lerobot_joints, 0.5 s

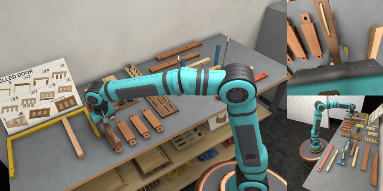R joints -56 12 93 0 74 42, 457 593 83, 0 1 -100, -24 97 1, 26. Base. Camera -309 616 915, 72 -22 -66, -35 -93 -8
{"j1.pos": -56.2, "j2.pos": 12.1, "j3.pos": 93.3, "j4.pos": 0.3, "j5.pos": 74.2, "j6.pos": 42.2, "grip.pos": 23, "forward.pos": 0.0, "left.pos": 0.0, "turn_left.pos": 0.0}

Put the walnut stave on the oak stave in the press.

{"j1.pos": -46.7, "j2.pos": 2.7, "j3.pos": 104.3, "j4.pos": 0.0, "j5.pos": 72.9, "j6.pos": 18.0, "grip.pos": 0, "forward.pos": 0.0, "left.pos": 0.0, "turn_left.pos": 0.0}
